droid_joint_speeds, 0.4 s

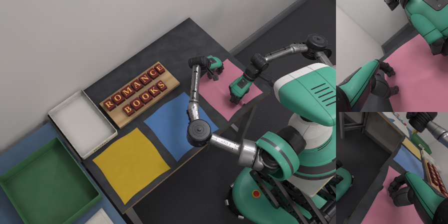R joints 95 35 -69 119 89 -70 -8, 421 47 13, -1 -1 -100, 1 100 -1, 0, tips 17 53 116, 22 59 123, 6 54 121, -10 40 60, -21 40 54. L joints 113 34 -89 80 119 -67 -49, 598 40 15, 0 0 -100, 2 100 0, 34, tips 15 -26 125, 24 -74 125, 6 -77 125, -10 -40 66, -22 -39 60. Torso joints 88. Base. Camera -4 769 1520, 35 -26 -90, -64 -76 -4

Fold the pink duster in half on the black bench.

[0.00, 0.00, 0.00, 0.00, 0.00, 0.00, 0.00, 1.00, -0.005, -0.015, 0.015, 0.002, 0.003, 0.007, 0.001, -0.003, 0.008, 0.000, 0.000, 0.009, 0.000, -0.001, 0.008, 0.01, 0.01, 0.01, 0.01, 0.00, 0.00, 0.01, 0.73, 0.001, -0.012, 0.000, 0.000, 0.000, 0.000, 0.000, 0.000, 0.000, 0.000, 0.000, 0.000, 0.000, 0.000, 0.000, 0.000, 0.000, 0.000, 0.000]
